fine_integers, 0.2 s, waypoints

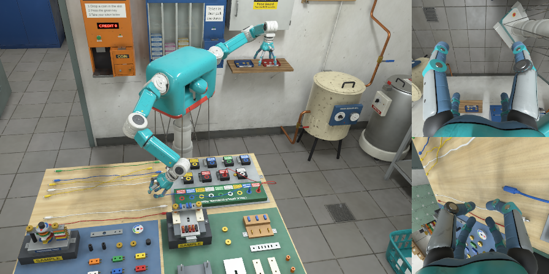R 314 -613 85, -52 -39 -76, 85 -24 -46, 30, tips 0 -21 123, 22 0 123, 0 23 123, -21 0 123. L 327 425 424, 0 0 -100, 0 -100 0, 126, tips 0 73 123, 73 0 123, 0 -73 123, -73 0 123. Base. Camera 1132 -1393 1267, -45 66 -60, 81 59 4
31377,-61251,8454,-21884,-18995,10678,3035,0,-2120,12317,2233,0,12301,0,2255,12334,-2130,0,12284,32729,42534,42444,-31410,-1,10,12610,0,7271,12312,7278,0,12309,0,-7279,12309,-7278,0,12309,0,0,0

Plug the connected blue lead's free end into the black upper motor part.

31435,-61152,8327,-21955,-19028,10595,3035,0,-2096,12280,2186,0,12262,0,2228,12337,-2077,0,12251,32733,42537,42440,-31409,-3,0,12610,0,7273,12311,7281,0,12308,0,-7279,12309,-7279,0,12309,0,-1,1
